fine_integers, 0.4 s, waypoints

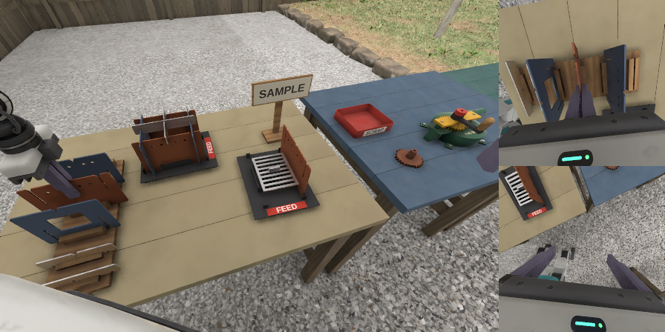R 394 -286 1170, 0 0 -100, 0 -100 0, 128. L 336 544 901, 0 0 -100, 84 54 0, 3. Head 15 48. Camera 146 20 1353, 65 17 -74, 26 -97 0
39362,-28565,116961,31415,-20,12,12800,33622,54430,90082,-15045,-27561,-41,287,2620,8362

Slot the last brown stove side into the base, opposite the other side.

39361,-28560,116961,31415,-14,12,12800,34204,53315,98196,-14511,-27895,-95,0,2620,8362
